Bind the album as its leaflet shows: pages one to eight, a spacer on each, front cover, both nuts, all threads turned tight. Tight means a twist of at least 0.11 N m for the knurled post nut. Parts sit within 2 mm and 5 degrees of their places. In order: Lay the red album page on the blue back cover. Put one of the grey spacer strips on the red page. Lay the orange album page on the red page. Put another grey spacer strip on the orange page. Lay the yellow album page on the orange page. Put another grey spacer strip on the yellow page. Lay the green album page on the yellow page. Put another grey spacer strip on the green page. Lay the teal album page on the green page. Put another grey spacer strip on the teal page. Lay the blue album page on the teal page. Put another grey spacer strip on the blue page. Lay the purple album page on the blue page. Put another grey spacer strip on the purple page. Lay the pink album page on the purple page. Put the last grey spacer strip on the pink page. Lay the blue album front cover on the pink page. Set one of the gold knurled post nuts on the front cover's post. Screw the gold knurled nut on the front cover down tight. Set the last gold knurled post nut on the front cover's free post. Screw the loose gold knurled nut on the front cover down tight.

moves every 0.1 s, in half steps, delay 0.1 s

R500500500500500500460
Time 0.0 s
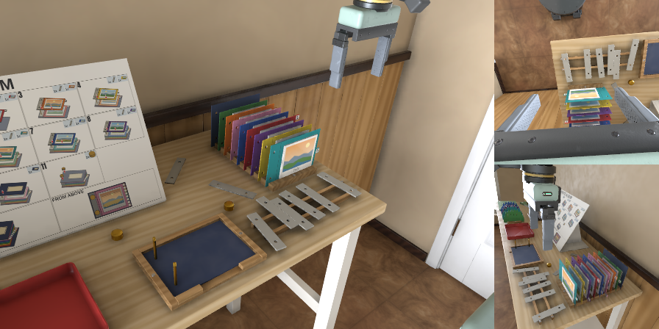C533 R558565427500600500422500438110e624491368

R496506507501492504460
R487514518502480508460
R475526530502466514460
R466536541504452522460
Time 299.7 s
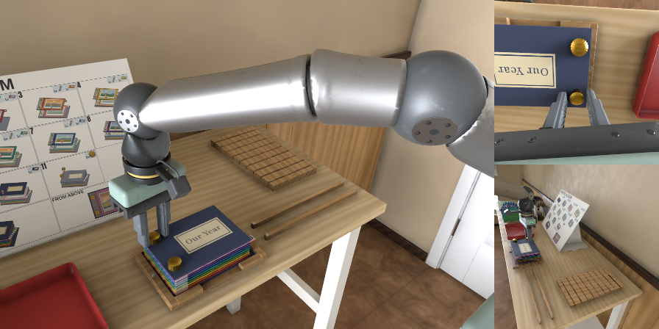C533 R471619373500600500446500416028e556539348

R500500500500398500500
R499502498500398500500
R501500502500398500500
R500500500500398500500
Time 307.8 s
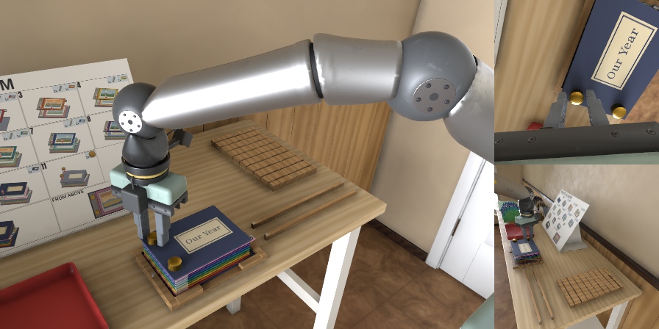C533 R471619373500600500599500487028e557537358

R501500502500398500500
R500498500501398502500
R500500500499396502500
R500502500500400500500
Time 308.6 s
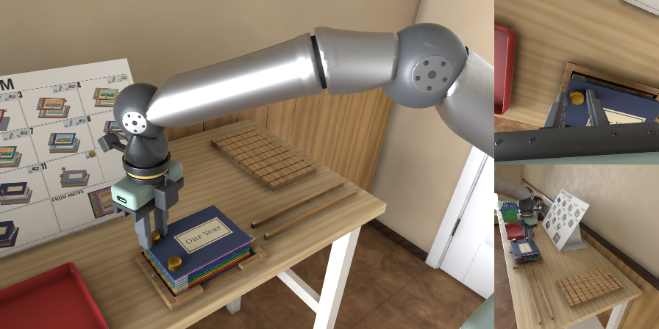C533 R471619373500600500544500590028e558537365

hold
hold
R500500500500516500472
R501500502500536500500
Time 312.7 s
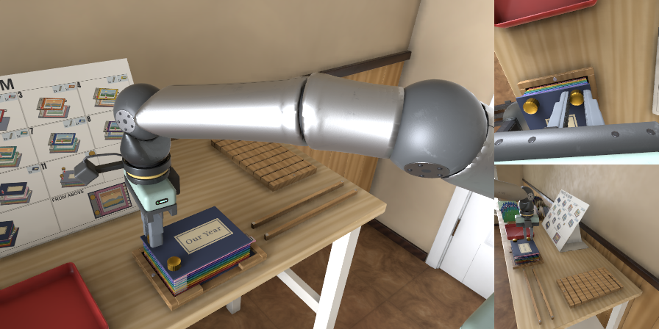C533 R471619373499600500458500591020e554545338

R499502498500558500500
R499502498498556499500
R499502498498550501500
R500502500500530500500
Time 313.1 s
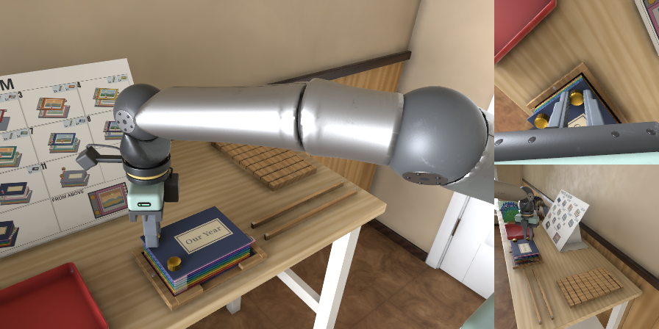C533 R471620373500600500500500600019e553547337

hold
R500502500500504500500
hold
R500502500500502500531
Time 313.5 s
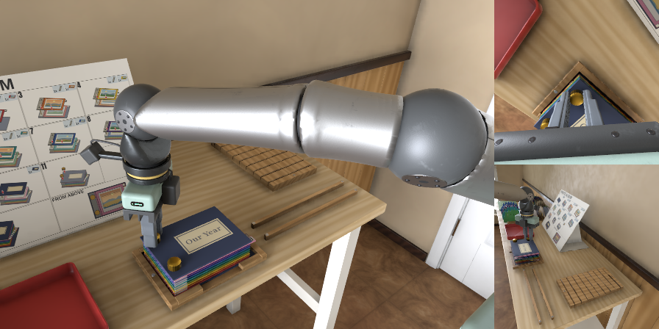C533 R471620373499600500508500600019e553547337

hold
hold
hold
R500496500
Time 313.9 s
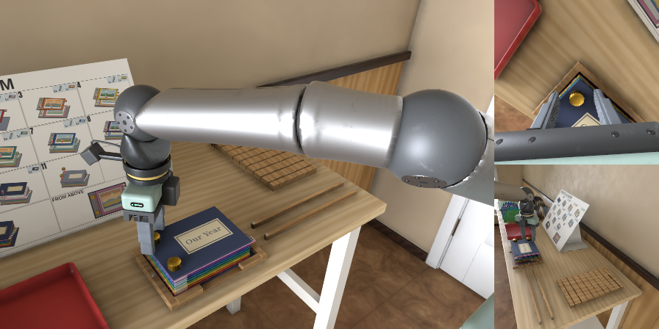C533 R471620373499600500509500600050e553547337

R500478500
R502456499
R510430499e512474497
R520414496
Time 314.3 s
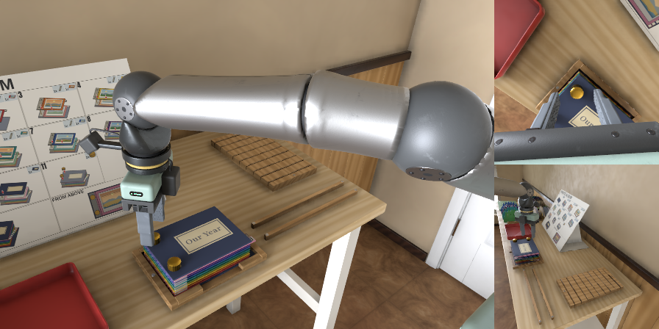C533 R472611373499600500509500600050e555543337

R543420492
R566434491
R579446485
R582454487
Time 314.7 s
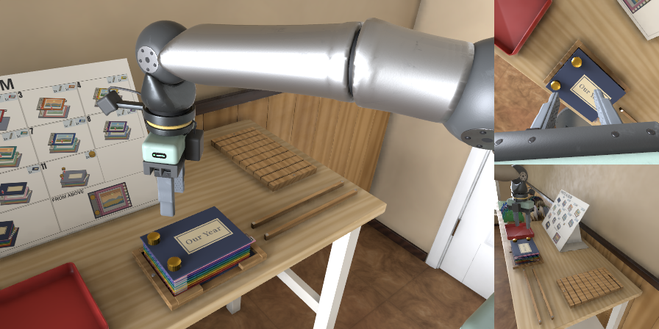C533 R485595370499600500509500600050e566528330

R568466489
R546478493
R522490498
hold
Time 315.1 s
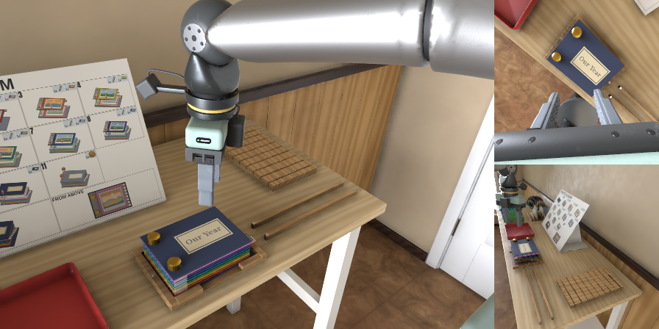C533 R495590369499600500509500600050e575519326

R500502500
hold
hold
hold
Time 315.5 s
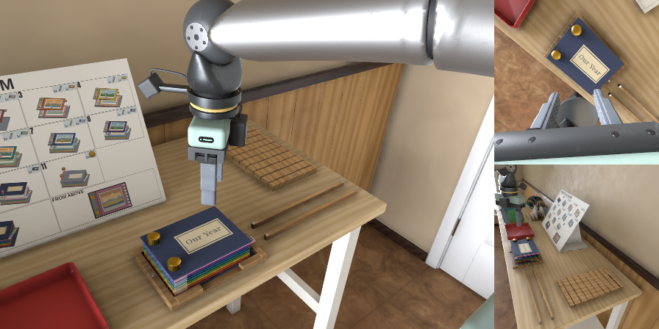C533 R496590369499600500509500600050e575519326

hold
hold
hold
hold
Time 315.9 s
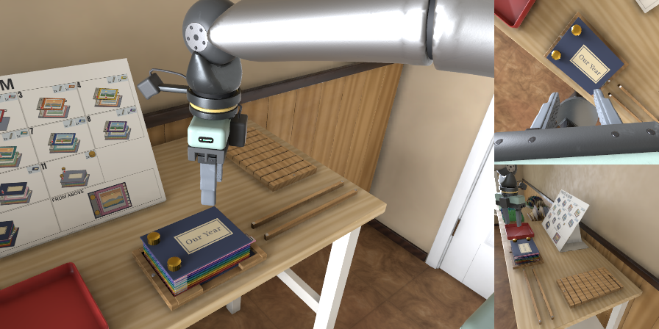C533 R496590369499600500509500600050e575519326

hold
hold
hold
hold
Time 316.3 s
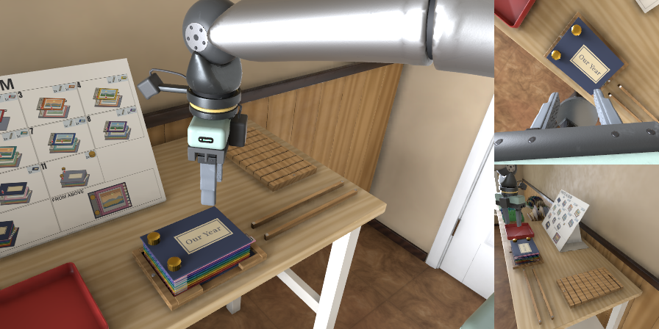C533 R496590369499600500509500600050e575519326

done
